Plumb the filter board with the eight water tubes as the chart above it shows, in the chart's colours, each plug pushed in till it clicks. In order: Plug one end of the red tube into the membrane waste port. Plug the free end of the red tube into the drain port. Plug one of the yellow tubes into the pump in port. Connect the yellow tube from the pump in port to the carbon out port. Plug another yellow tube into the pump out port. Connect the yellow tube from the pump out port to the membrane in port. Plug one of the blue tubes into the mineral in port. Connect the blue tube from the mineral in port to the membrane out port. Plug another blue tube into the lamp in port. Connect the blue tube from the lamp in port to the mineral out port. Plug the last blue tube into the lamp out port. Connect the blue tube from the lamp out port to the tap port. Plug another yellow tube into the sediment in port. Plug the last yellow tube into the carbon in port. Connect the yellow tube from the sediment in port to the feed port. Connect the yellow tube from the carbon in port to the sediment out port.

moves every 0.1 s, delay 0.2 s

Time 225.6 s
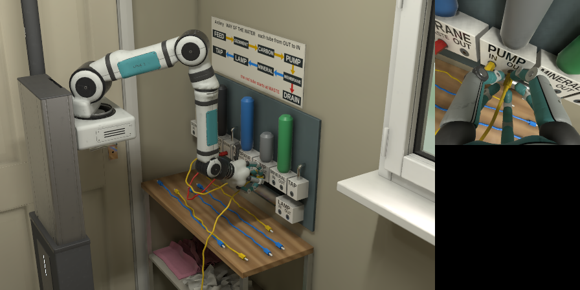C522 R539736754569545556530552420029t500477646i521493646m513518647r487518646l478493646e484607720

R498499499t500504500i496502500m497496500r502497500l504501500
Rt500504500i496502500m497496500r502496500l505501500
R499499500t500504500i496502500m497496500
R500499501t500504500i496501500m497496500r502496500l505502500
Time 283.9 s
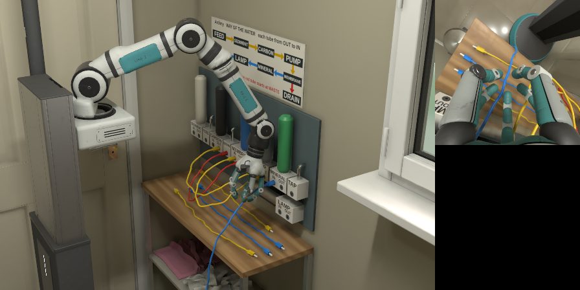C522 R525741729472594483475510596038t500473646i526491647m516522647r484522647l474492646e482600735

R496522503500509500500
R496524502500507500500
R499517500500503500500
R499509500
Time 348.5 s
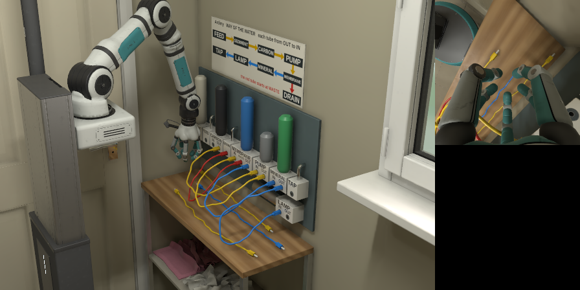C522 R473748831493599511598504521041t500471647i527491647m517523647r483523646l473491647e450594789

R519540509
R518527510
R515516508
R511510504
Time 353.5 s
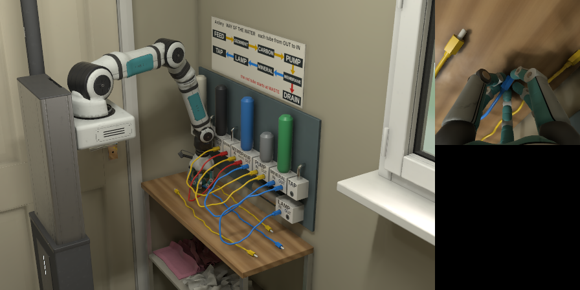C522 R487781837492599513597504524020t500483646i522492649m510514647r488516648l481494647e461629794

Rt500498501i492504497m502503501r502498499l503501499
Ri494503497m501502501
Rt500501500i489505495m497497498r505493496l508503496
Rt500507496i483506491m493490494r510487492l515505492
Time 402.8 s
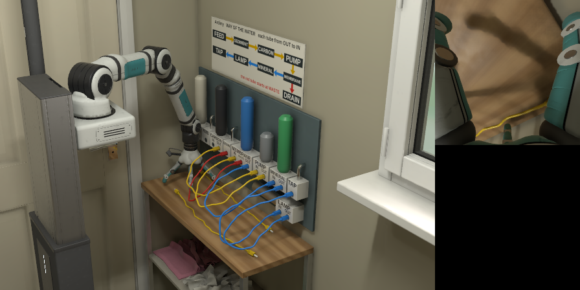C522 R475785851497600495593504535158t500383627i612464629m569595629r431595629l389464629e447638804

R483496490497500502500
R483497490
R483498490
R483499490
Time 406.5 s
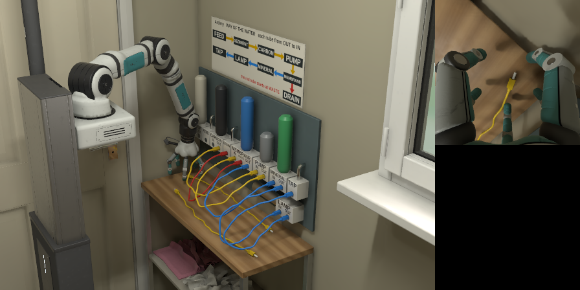C522 R470776861492599511596505527112t500432647i559481647m536550647r464550647l440480647e447629804

Rt500509500i489504500m493490500r507491500l511504500
Rt500509500i489504500m493490500r507490500l511504500
R500499499t500509500i489504500m493490500r507490500l511504500
Rt500510500i489504500m493490500r507490500l511504500
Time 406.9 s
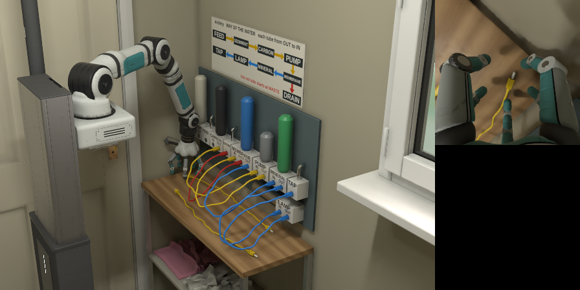C522 R471776861492599511596505527084t500444647i545485647m527538647r472538647l454485647e446629805

Rt500511500i489504500m493490500r507490500l512503500
Rt500511500i494502500m497495500r504495500l511503500
Rt500511499i494502499m497495499r504495499l506502499
Rt500511499i495501499m498497499r503496499l505502499
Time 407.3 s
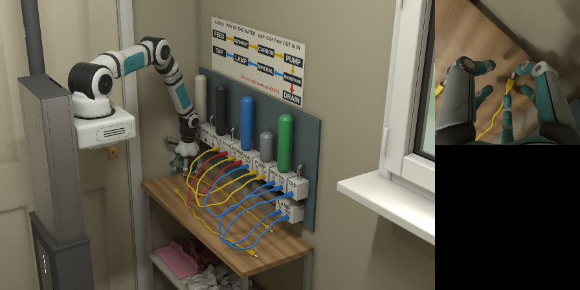C522 R471776861492599511596505527061t500454647i534489647m520528647r479528647l465489647e446629805

Rt500508500i496501500
Rt500505498i490503496m494492496r506492496l511503496
Rt500500501i500500501m500500501r500500501l501500500
Rt500502501i501500501m500501501r499501501
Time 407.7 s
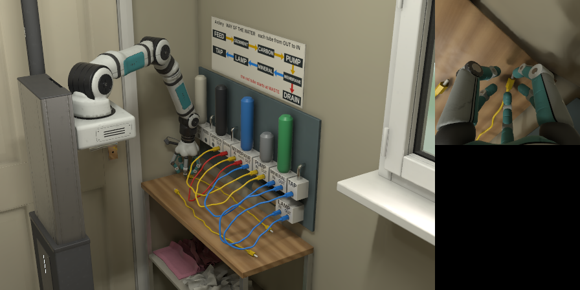C522 R471776861492599511596505527044t500468646i527491646m517524646r483523646l473491647e446629805

R500499498501495498500t500505499i494502498m497496498r503496498l505502498
R502499496502489496500t500517492i479507488m487482488r513482488l520507489
R503499495502485496500t500501500i502499501m501501501r499502501l497499501
R503499495502485496500i509497504m505507504
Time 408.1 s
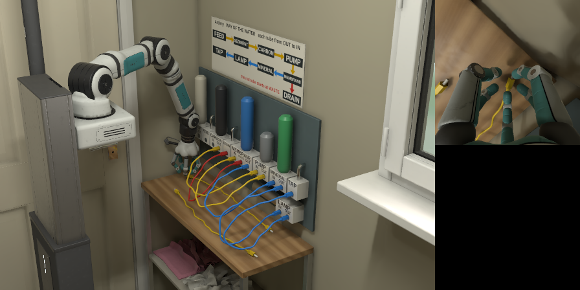C522 R471776861493599512595502532034t500473646i522493645m514519645r486519645l479493645e446628805

R503500495503485496500
R503500495503486496500r496505502
R502499496502490497500
hold
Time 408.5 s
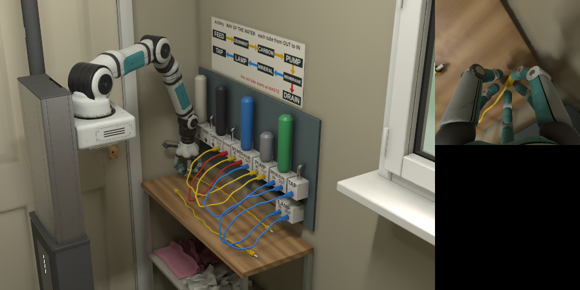C522 R472776860496599514586496550036t500473646i524492646m515521646r485521646l475492646e447627804

hold
hold
R505504504500499500500
R510510509500497500500
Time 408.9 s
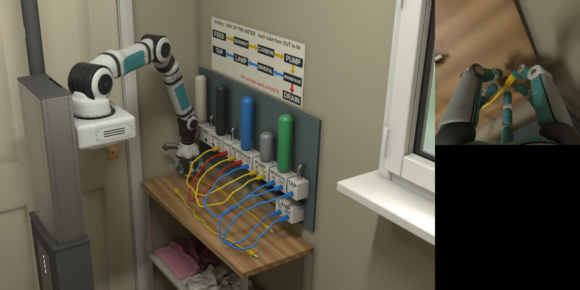C522 R473776859497599515581493558040t500472647i526491647m516522647r484523647l473491647e447627804

R507512506
R502509501500499500500
R500507499
R499506498
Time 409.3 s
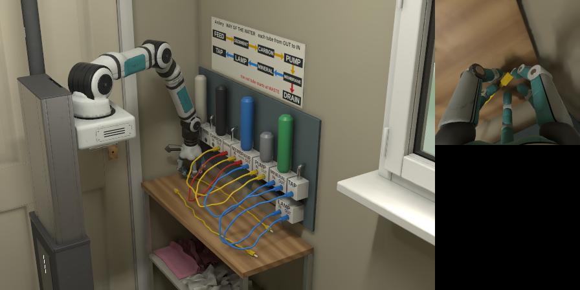C522 R476780862497599515580494560040t500472647i526491647m516522647r484523647l473491647e448633804

R500503499
hold
hold
hold
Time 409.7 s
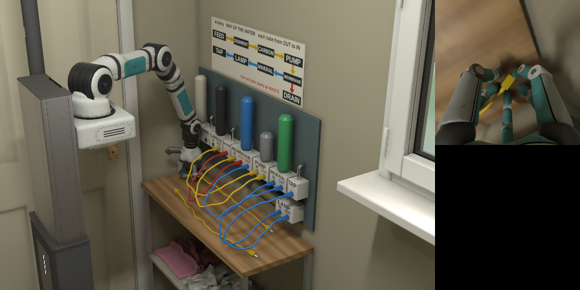C522 R476782862497599515580494560040t500472647i526491646m516522647r484523647l474491647e448635804

hold
Rt500503500i498501500m499498500r501498500l502501500
Rt500505500i496502500m497496500r503496500l504502500
Rt500505500l504502500
Rt500505500i496502500m497496500r503496500l504502500
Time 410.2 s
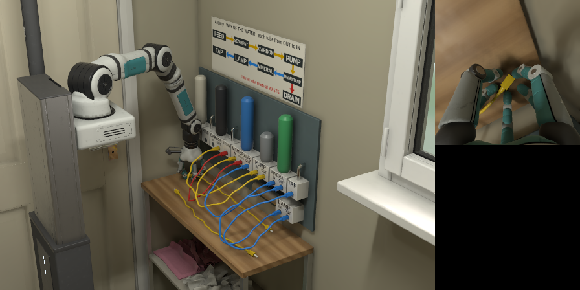C522 R476782862497599515580494560038t500473647i526491646m516522647r484522647l474491646e448635804

Rt500505500i495502500m497496500r503496500l505502500
R500502497t500504500m497496500r503496500l505501500
Ri495502500l502500500
Ri494502500l500500499
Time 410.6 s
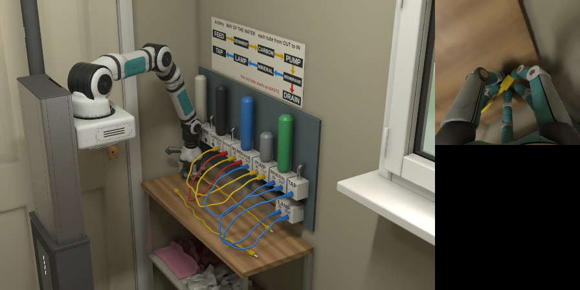C522 R476782862496599515580494560026t500480647i524492647m513517647r488517647l479493647e448635804

hold
Ri493503499l503501500
Ri492503498l504502500
Ri491504498l505502500
Ri490504497l505502498
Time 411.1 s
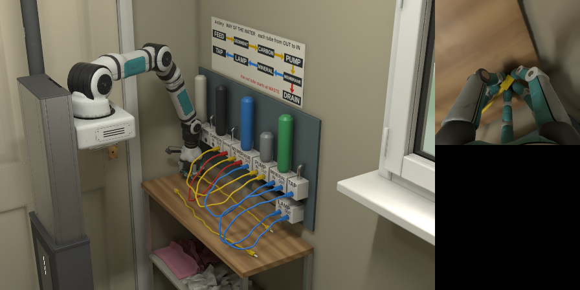C522 R476782862496599516580494560022t500481647i524492648m511515647r489516647l479493647e448635804

Rt500502500i492503498m499499500l503501499
Rt500501499i493503497m499498499r502497498l505502497
Rt500506497i487505493m495493495r506492495l512504494
Rt500510494i479507489m491487491r510486490l519506489
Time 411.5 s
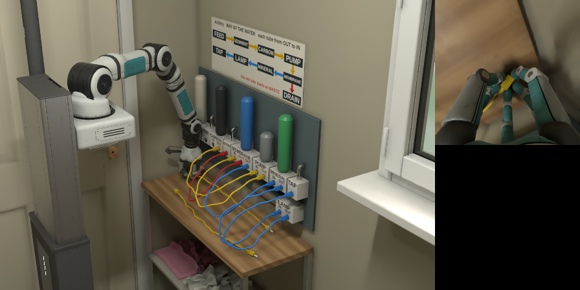C522 R476781862496599516580494560021t500482647i523492649m511515647r489516647l480493648e448635804

Rt500514492i472509484m488484487r514480486l525508485
Rt500515491i468510480m488484487r515477482l528509481
Rt500516491i468511480m487483486r515477482l529510480
Rm487484486r514477482
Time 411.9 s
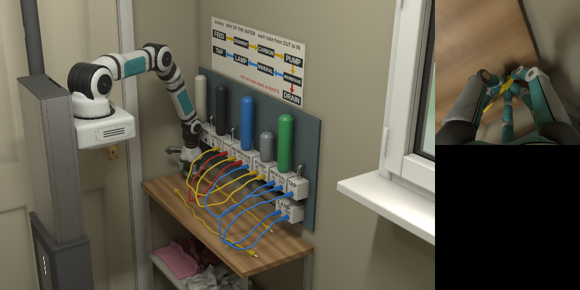C522 R476781862496599516580494560012t500486644i523492647m507509643r491514646l483494647e448635804

Ri470510481r514478483l528509481
R499503497t500519486i464512474m484479479r517473476l534511474
R499502497t500525480i457514464m479473470r522467466l540513464
R498500496t500526480i457514463m479472469r522466465l541513463
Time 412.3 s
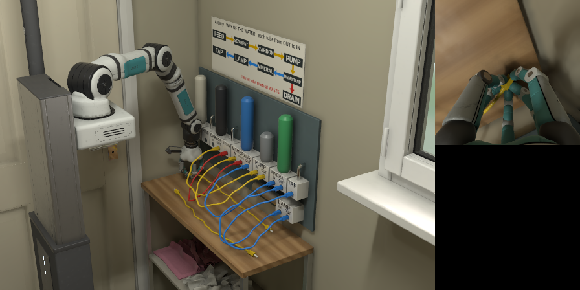C522 R476781862496599516580494560012t500486644i521493647m507509643r492514645l483495647e448635804

R497496495t500525481
R495493494t500522483i463512467r516469469l542512462
R494486495
R493477495
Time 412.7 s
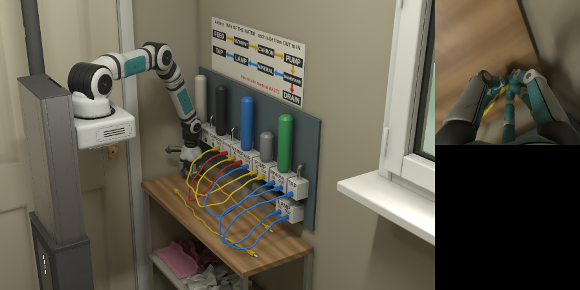C522 R475781862496599515580494560006t500489642i516495645m508507642r498512643l482495647e448634804

R491468493
R490460492
R491450491
R492442491
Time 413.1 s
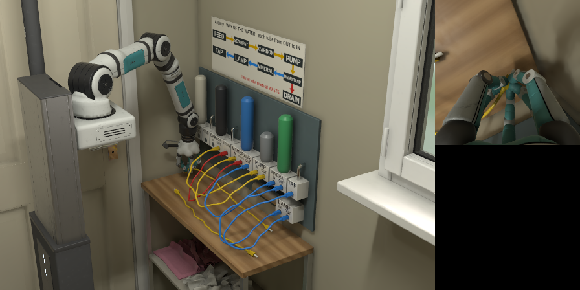C522 R472772860497599515580493560005t500489642i515494645m508506642r499511643l482496647e447623804

R494438493
R496437494
R498437494
R499437495
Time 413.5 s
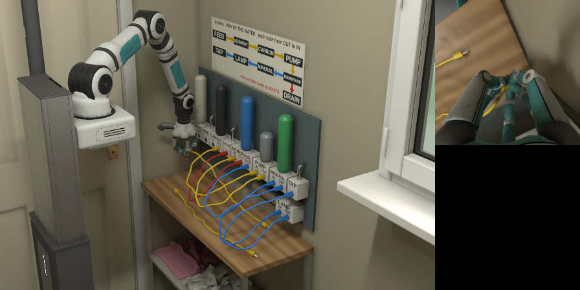C522 R469749857497599515580493560005t500489642i515494645m508506642r499511643l482496647e443601799

R499438496
R500437496
R500437497
R500437497
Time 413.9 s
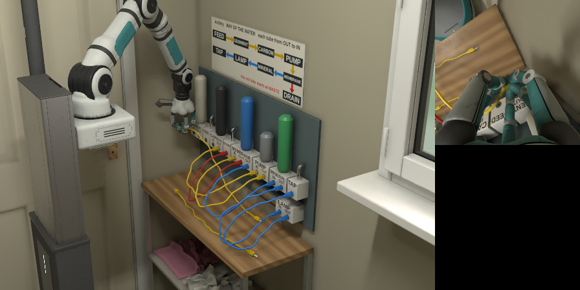C522 R468719855497599515580493560005t500489642i516494645m508506642r499511643l482496647e435578786

R500437498
R500437498
R500437498
R499442497502503502500
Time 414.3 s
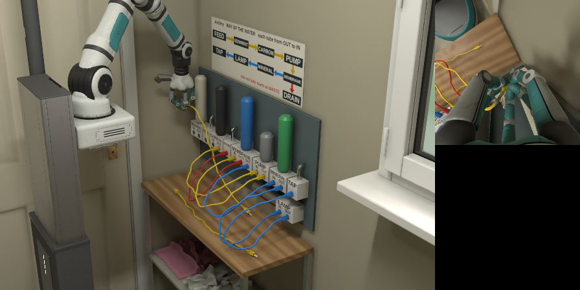C522 R468692854497599515580493560005t500489642i516494646m508506642r499511643l482496647e428565774

R499456497509511505500
R499469496516519508500
R499476495519524509500
R498477495520526509500
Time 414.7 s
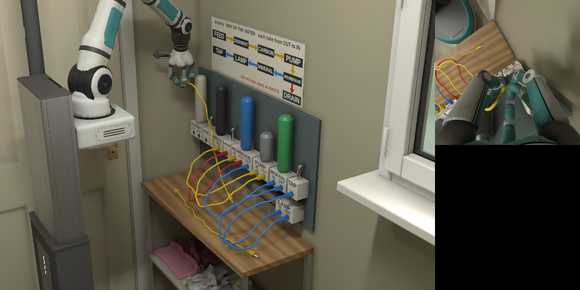C522 R468672854495598521584492554005t500489642i516494646m508506642r499511643l482496647e424559766

R496478496520526508500
R496477496519527507500
R495476496518528507500
R495475495517529506500
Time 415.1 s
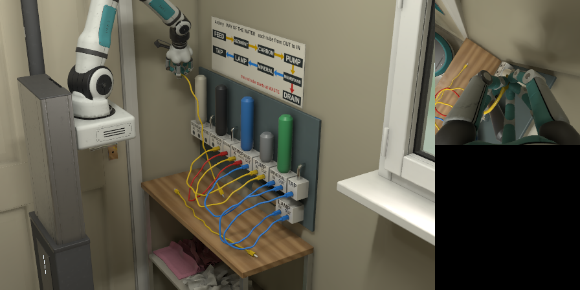C522 R467662853497587550598494517005t500489642i516494646m508506642r499511643l482496647e419553753

R494476495515528506500
R493477495513525506500
R492479495511523506500
R492482495509520505500
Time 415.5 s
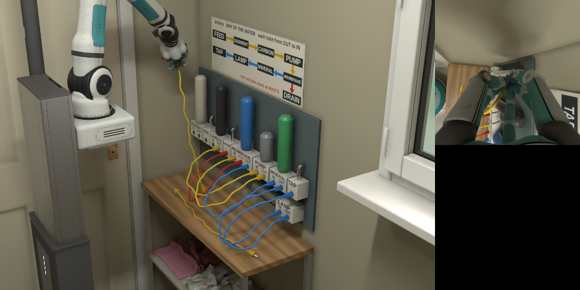C522 R466652853515572568597504474005t500489642i516494646m508506642r499511643l482496647e409549741

R493486496507515504500
R495489497505511504500
R497492497504508503500
R498495498502505502500
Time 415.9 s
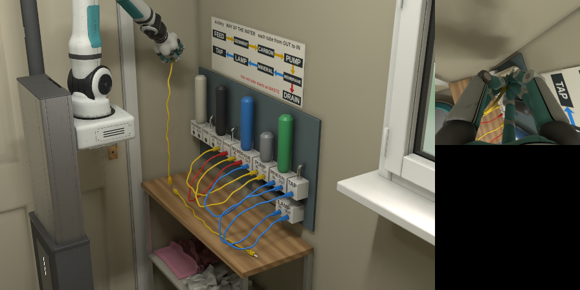C522 R463644851531564570584516449005t500489642i516494646m508506642r499511643l482496647e403548732

hold
hold
hold
hold
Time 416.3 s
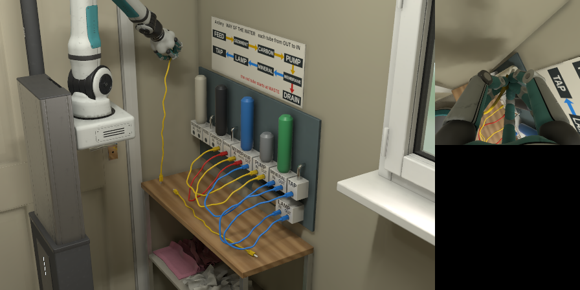C522 R462642851534562570579521443005t500489642i516494646m508506642r499511643l482496647e402548730

hold
R500500498
hold
R501500498
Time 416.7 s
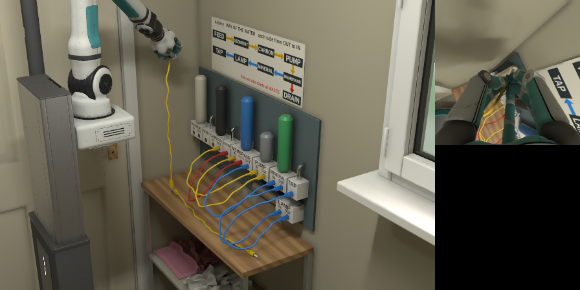C522 R462642851534562570579521443005t500489642i516494646m508506642r499511643l482496647e402548730

hold
hold
hold
hold
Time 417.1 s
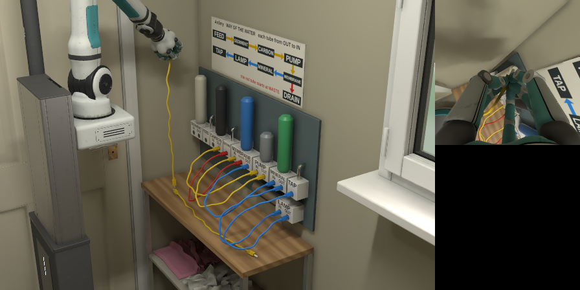C522 R462642851534563570579521443005t500489642i516494646m508506642r499511643l482496647e402548731

hold
hold
hold
hold
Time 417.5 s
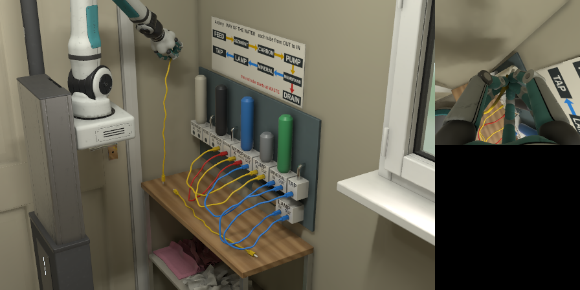C522 R462642851534563570579521443005t500489642i516494646m508506642r499511643l482496647e402548731

hold
hold
hold
hold
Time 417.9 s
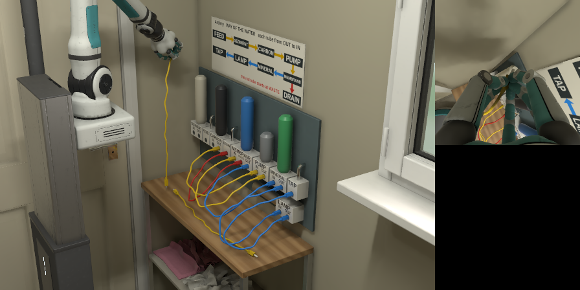C522 R462642851534563570579521443005t500489642i516494646m508506642r499511643l482496647e402548731

hold
hold
hold
hold
